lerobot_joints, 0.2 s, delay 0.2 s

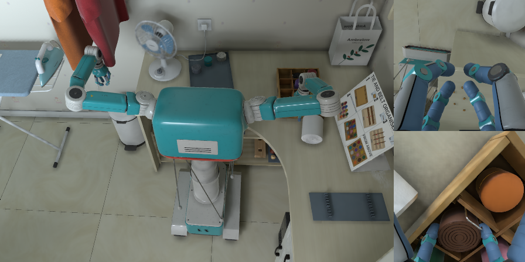R joints 73 123 -90 127 -74 66 -165, 252 -500 64, -7 9 -99, 100 -1 -7, 126, tips 0 -105 99, 104 0 100, 0 45 124, -45 0 124. L joints 91 126 -82 114 -70 92 60, 278 558 198, -1 1 -100, 60 80 0, 20, tips 0 17 123, 17 0 123, 0 -17 123, -17 0 123. Torso joints 321. Base. Camera -1026 -188 1621, 57 11 -81, 10 -99 -7
{"right_j1.pos": 73.0, "right_j2.pos": 123.5, "right_j3.pos": -90.5, "right_j4.pos": 127.4, "right_j5.pos": -74.4, "right_j6.pos": 65.9, "right_j7.pos": -164.9, "right_grip.pos": 100, "right_thumb_x.pos": 0.0, "right_thumb_y.pos": -105.0, "right_thumb_z.pos": 98.9, "right_index_x.pos": 104.0, "right_index_y.pos": 0.0, "right_index_z.pos": 100.3, "right_middle_x.pos": 0.0, "right_middle_y.pos": 44.8, "right_middle_z.pos": 124.2, "right_ring_x.pos": -45.1, "right_ring_y.pos": 0.0, "right_ring_z.pos": 124.3, "left_j1.pos": 91.5, "left_j2.pos": 126.5, "left_j3.pos": -82.2, "left_j4.pos": 114.2, "left_j5.pos": -70.3, "left_j6.pos": 92.4, "left_j7.pos": 60.4, "left_grip.pos": 16, "left_thumb_x.pos": 0.0, "left_thumb_y.pos": 16.6, "left_thumb_z.pos": 123.2, "left_index_x.pos": 16.7, "left_index_y.pos": 0.0, "left_index_z.pos": 123.1, "left_middle_x.pos": 0.0, "left_middle_y.pos": -16.6, "left_middle_z.pos": 122.8, "left_ring_x.pos": -16.7, "left_ring_y.pos": 0.0, "left_ring_z.pos": 123.3, "t1.pos": 320.8, "forward.pos": 0.0, "left.pos": 0.0, "turn_left.pos": 0.0}

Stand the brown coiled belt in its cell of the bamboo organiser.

{"right_j1.pos": 70.5, "right_j2.pos": 121.4, "right_j3.pos": -92.8, "right_j4.pos": 127.3, "right_j5.pos": -77.2, "right_j6.pos": 61.4, "right_j7.pos": -163.8, "right_grip.pos": 96, "right_thumb_x.pos": 0.0, "right_thumb_y.pos": -105.3, "right_thumb_z.pos": 98.8, "right_index_x.pos": 105.2, "right_index_y.pos": 0.0, "right_index_z.pos": 98.9, "right_middle_x.pos": 0.0, "right_middle_y.pos": 32.2, "right_middle_z.pos": 123.0, "right_ring_x.pos": -32.5, "right_ring_y.pos": 0.0, "right_ring_z.pos": 123.2, "left_j1.pos": 91.5, "left_j2.pos": 126.5, "left_j3.pos": -82.2, "left_j4.pos": 114.2, "left_j5.pos": -70.3, "left_j6.pos": 92.4, "left_j7.pos": 60.4, "left_grip.pos": 16, "left_thumb_x.pos": 0.0, "left_thumb_y.pos": 16.6, "left_thumb_z.pos": 123.3, "left_index_x.pos": 16.6, "left_index_y.pos": 0.0, "left_index_z.pos": 123.2, "left_middle_x.pos": 0.0, "left_middle_y.pos": -16.5, "left_middle_z.pos": 122.9, "left_ring_x.pos": -16.1, "left_ring_y.pos": 0.0, "left_ring_z.pos": 123.4, "t1.pos": 320.8, "forward.pos": 0.0, "left.pos": 0.0, "turn_left.pos": 0.0}
